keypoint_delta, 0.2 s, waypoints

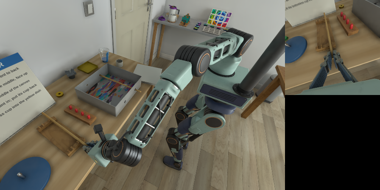R -176 609 279, -60 71 37, 52 0 85, 8. Base. Camera 641, 7 70 71, 100 -9 0

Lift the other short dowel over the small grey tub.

R501463503503498507494498493
